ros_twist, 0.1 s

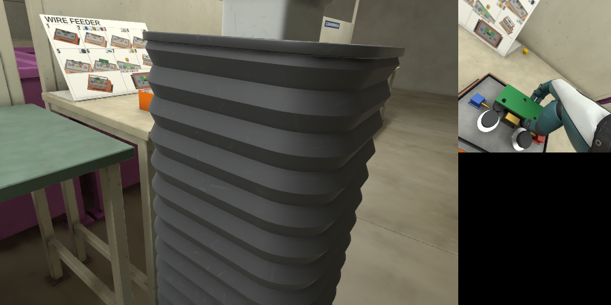R 505 -614 979, 0 5 -100, 100 5 0, 41, tips 14 18 124, 23 74 126, 6 74 125, -10 43 56, -22 42 51. Base. Camera -278 434 1089, 55 -74 -38, -79 -61 6

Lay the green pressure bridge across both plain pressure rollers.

twist: {linear: {x: -0.002, y: 0.002, z: -0.014}, angular: {x: 0.00, y: 0.01, z: -0.04}}
gripper: {position: 0.026}
thumb: {thumb_x: 0.000, thumb_y: 0.000, thumb_z: 0.000}
index: {index_x: 0.000, index_y: 0.000, index_z: 0.000}
middle: {middle_x: 0.000, middle_y: 0.000, middle_z: 0.000}
ring: {ring_x: 0.000, ring_y: 0.000, ring_z: 0.000}
little: {little_x: 0.000, little_y: 0.000, little_z: 0.000}
cmd_vel: {linear: {x: 0.000, y: 0.000}, angular: {z: 0.00}}
